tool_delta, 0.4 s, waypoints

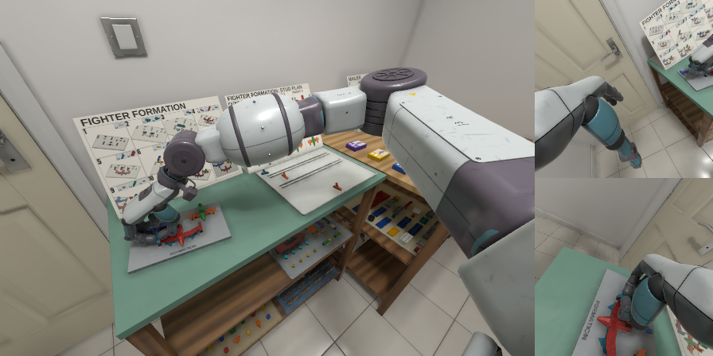R -281 430 330, -1 100 -1, -95 -1 -30, 0, tips 24 46 132, 27 69 135, 9 55 78. L -490 206 24, 0 100 0, 55 0 -83, 119, tips 22 14 152, 30 -130 154, 6 -130 154. Base. Head -34 36. Camera 450, 0 58 81, 100 0 0

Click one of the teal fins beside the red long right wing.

R500500501501500500500t500499500i500500499m500500500 L500499500500500500500 B500500500 E501500
